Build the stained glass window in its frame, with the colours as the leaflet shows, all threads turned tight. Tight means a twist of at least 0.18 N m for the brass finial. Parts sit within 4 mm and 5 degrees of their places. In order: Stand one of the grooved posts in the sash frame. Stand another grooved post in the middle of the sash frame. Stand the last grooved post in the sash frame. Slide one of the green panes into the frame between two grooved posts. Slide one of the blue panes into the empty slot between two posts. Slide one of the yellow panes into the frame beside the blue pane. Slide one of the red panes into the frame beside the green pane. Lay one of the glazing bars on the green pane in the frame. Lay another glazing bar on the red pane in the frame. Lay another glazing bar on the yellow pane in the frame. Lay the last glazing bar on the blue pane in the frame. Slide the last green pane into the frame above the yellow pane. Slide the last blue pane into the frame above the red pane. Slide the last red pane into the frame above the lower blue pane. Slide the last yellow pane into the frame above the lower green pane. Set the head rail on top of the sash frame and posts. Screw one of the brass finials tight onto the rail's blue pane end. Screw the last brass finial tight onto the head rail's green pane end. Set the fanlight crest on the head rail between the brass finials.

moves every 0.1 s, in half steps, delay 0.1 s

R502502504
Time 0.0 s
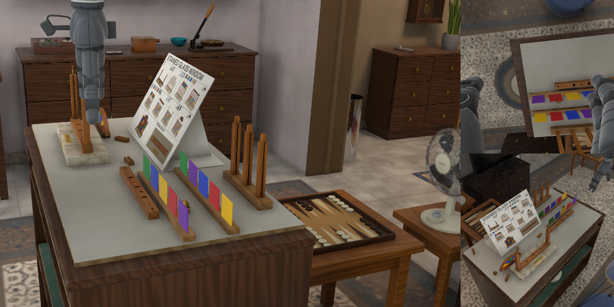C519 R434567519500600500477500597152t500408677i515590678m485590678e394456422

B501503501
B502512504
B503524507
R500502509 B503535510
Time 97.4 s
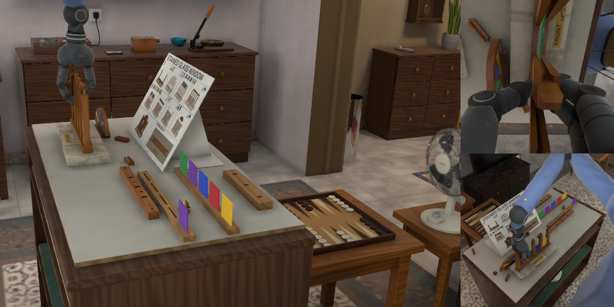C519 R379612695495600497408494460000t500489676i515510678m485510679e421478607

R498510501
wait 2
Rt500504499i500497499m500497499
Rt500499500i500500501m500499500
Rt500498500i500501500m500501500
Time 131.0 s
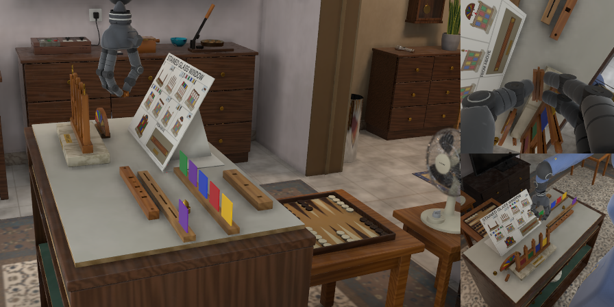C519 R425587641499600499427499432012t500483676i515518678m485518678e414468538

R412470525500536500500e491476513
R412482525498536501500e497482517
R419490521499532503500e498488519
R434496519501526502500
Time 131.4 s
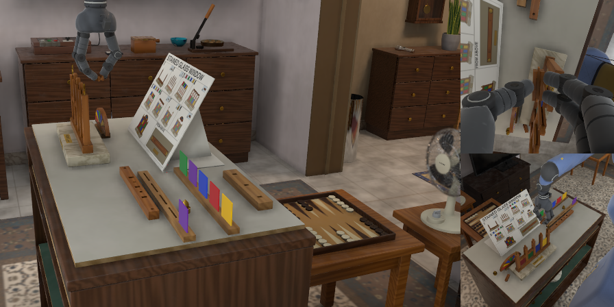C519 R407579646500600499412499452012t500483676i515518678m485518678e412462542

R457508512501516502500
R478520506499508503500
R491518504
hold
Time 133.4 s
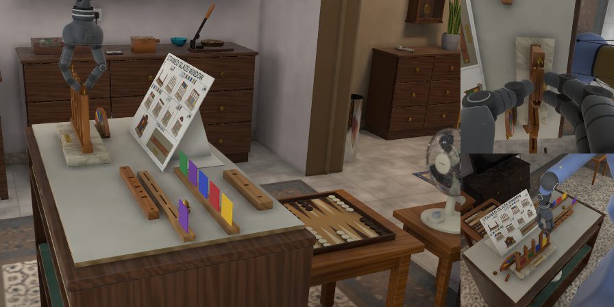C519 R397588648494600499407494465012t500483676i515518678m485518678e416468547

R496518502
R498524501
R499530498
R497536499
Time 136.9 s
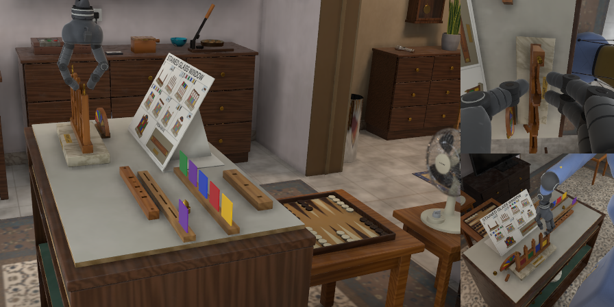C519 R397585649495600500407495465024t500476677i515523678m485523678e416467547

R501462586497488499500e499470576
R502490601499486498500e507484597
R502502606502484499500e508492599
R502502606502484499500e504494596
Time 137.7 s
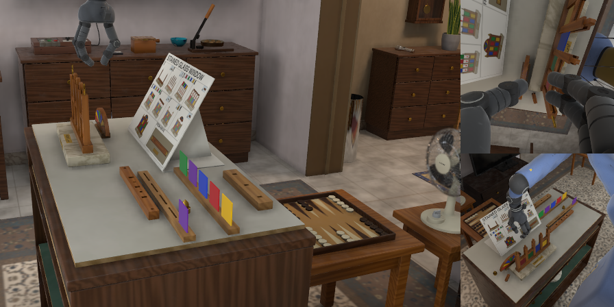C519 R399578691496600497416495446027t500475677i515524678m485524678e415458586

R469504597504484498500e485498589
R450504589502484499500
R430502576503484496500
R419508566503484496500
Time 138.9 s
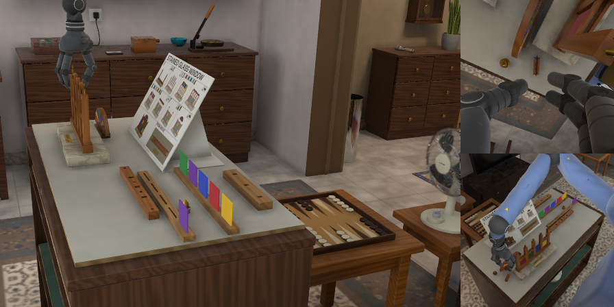C519 R373609723499600498431498428027t500475677i515524678m485524678e411474632

R498592501500500500500e514560520
R498578501e512552516
R498556501e509536509
R496538500e506522504
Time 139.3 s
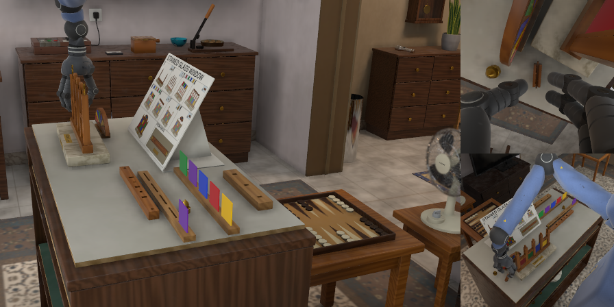C519 R373628724498600498431497428027t500475677i515524678m485524678e414487638

R497520499
hold
hold
R498510501
R498520501
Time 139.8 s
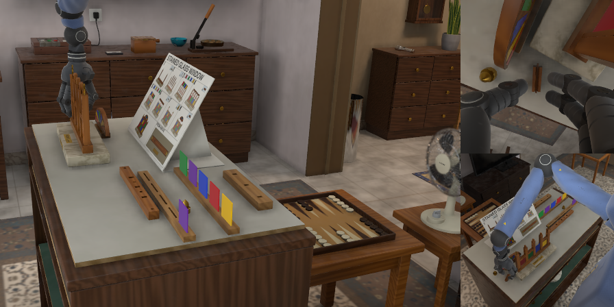C519 R373632723499600498431498428027t500475677i515524678m485524678e414491639

R497530504
R497534504
R498530501
R497522499
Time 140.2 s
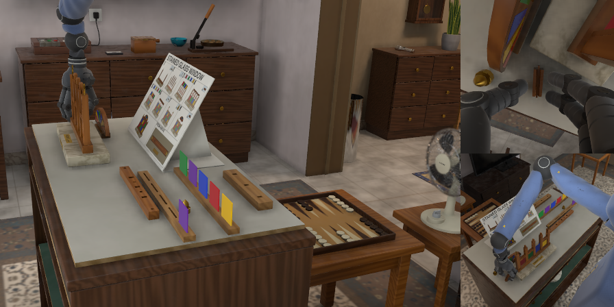C519 R373637724499600498431498428027t500475677i515524678m485524678e415495641

R497512499
R498504501
hold
Rt500504500i500496500m500496500
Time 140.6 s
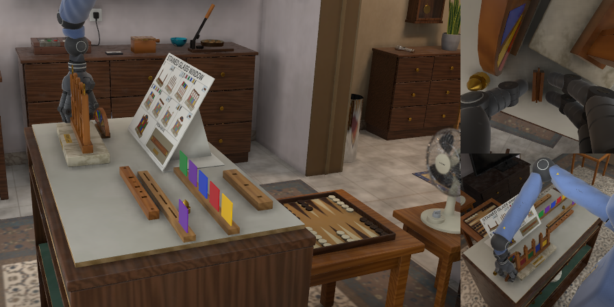C519 R373640724499600499431498428027t500475676i515524678m485524678e415497641

Rt500505500i500495500
Ri500495500m500496500
Rt500505500i500495500m500496500
Rt500505500i500495500m500496500
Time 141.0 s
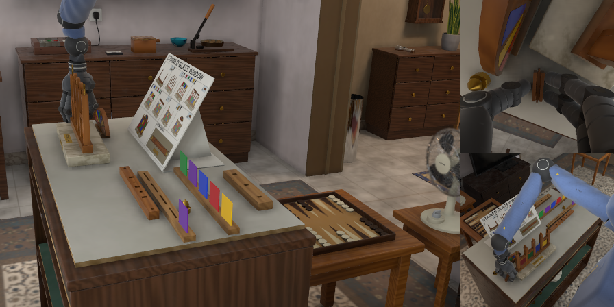C519 R373640724499600499431498428018t500479676i515519678m485520678e415497641

Rt500505500i500495500m500496500
Rt500499500i500499500m500499500
Rt500503499i500498499m500498499
Rt500506497i500496498m500496498
Rt500509497i500494498m500495498
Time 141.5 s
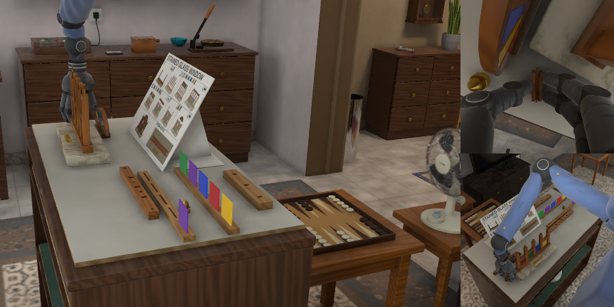C519 R373640724499600499431498428014t500481677i515517679m485518678e415497641

Rt500508497
Ri500494498
hold
hold
R498486501
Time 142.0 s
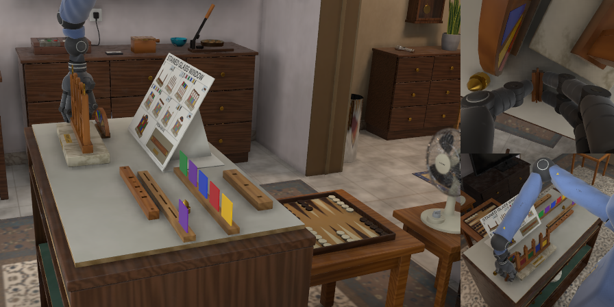C519 R373640724499600499431498428012t500482676i515516678m485517678e415497641

R496468502
R493446503500502500500e494458487
R487430506500504500500e491448486
R483412510500506500500e487440486
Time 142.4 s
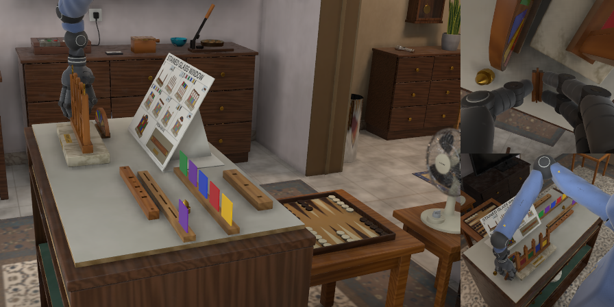C519 R373633724499600499430498428012t500482676i515516678m485517678e414492640

R477404511500508500500e483438488
R474400515500508500500e480438490
R474400515498508501500e478438491
R476400514498510501500e475440490
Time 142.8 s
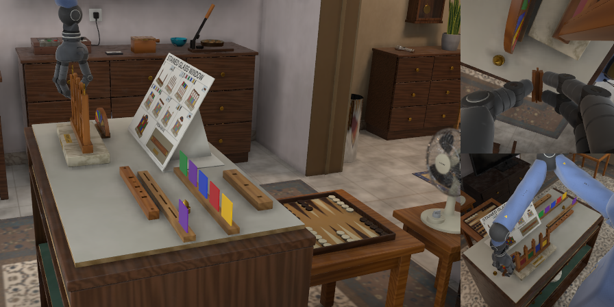C519 R369612726499600500427499432012t500482676i515516678m485517678e411479637

R477400513498510501500e476440487
R478400506498510501500e476440483
R483398497498510501500
R491404478500512500500
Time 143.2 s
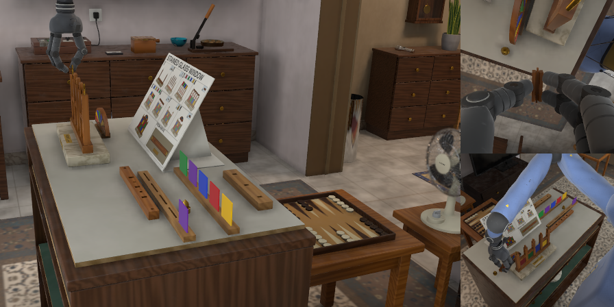C519 R364590728499600499422499438012t500482676i515516678m485517678e405465634

R502412459500514500500
R517436434498514501500
R529460417498514501500e516474408
R535484407498512501500e524486402
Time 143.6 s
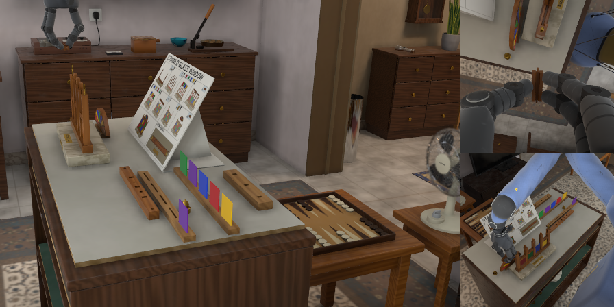C519 R365571720499600500416499446012t500482676i515516678m485517678e405455621

R539500406498510501500e526498401
R540514408498510501500e526508403
R540520408498510501500
R540522408497508499500
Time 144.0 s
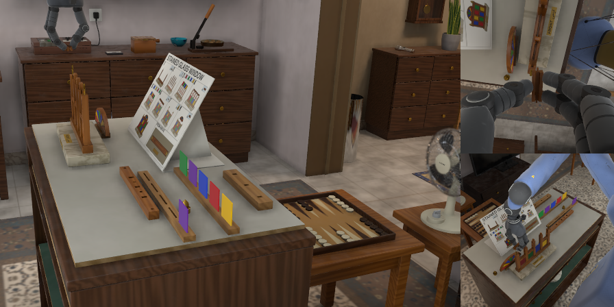C519 R374569699498600500412499453012t500482676i515516678m485517678e411455599

R540522408497508499500
R541520409498508501500e512514401
R541520409498508501500e495494402
R534520419497508499500e483478415
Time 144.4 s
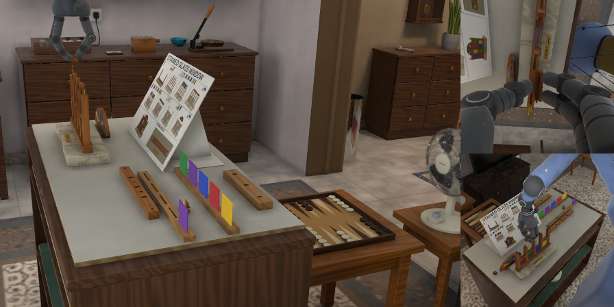C519 R384574678498600500409498459012t500482676i515516678m485517678e415459577

R527522436499506498500e488490433
R516524464499504498500
R506526484
R501518497
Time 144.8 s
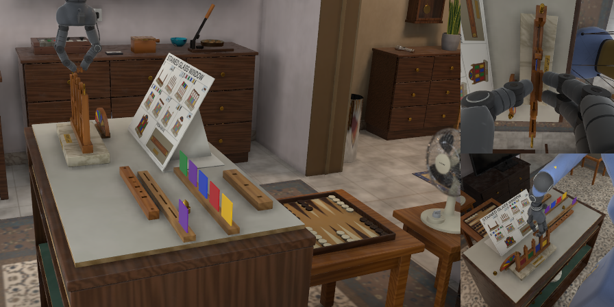C519 R390578664498600500407498463012t500482676i515516678m485517678e414457563

R498506501
hold
hold
R498508501499504503500
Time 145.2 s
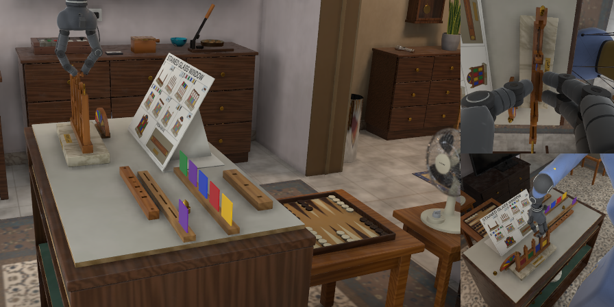C519 R391581663498600499407498464012t500482676i515516678m485517678e414459563

R498514501498506505500
R498514501
R498512501499504503500
R496508502
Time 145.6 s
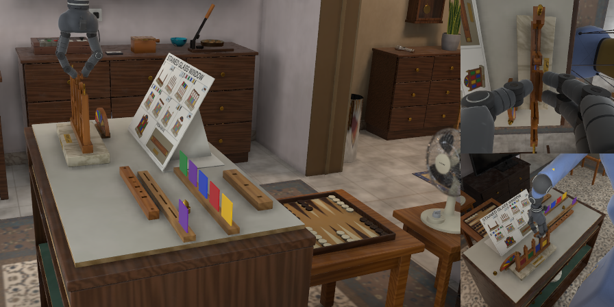C519 R391583663496600499406496466012t500482676i515516678m485517678e415461563

R496508502
R496512502
R496518502
R498520501
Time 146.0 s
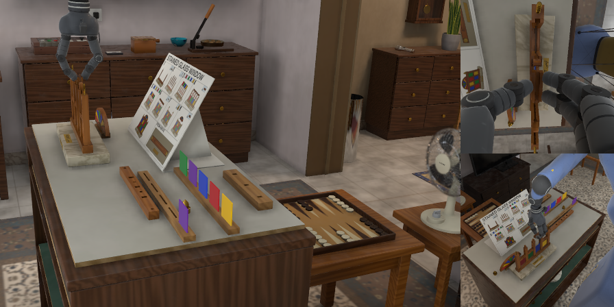C519 R391585663495600498406495468012t500482676i515516678m485517678e416462564

R498520501
R496518500
R496518500
R496518502e503504496
